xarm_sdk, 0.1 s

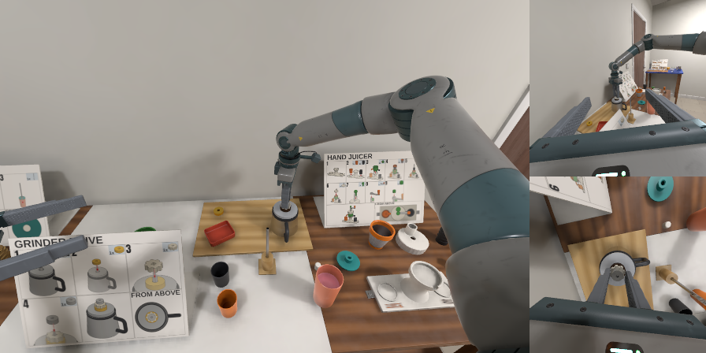R 697 -322 151, 0 0 -100, -81 59 0, 35. L 540 198 401, 24 -97 -9, -97 -25 7, 128. Base. Camera 138 -30 726, 75 -28 -59, -35 -94 0
right.set_servo_cartesian([697.0, -322.2, 150.5, -179.9, 0.1, -125.9])
right.set_gripper_position(230)
left.set_servo_cartesian([540.4, 198.0, 401.1, 142.8, -83.3, -38.6])
left.set_gripper_position(850)
base.move(0.0, 0.0, 0.0)

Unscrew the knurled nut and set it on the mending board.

right.set_servo_cartesian([696.9, -322.1, 150.9, -180.1, 0.0, -134.5])
left.set_servo_cartesian([540.4, 198.2, 401.0, 143.2, -83.3, -39.0])
base.move(0.1, 0.2, 0.0)
